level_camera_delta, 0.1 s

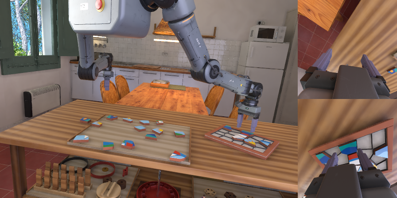R 537 364 1038, 0 100 0, 59 0 -81, 64. L -283 290 1484, 0 100 0, 26 0 -96, 94. Base. Camera 423, 2 23 97, 100 -7 0

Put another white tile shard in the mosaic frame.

R472490507500491500488 L499500500 B500500500
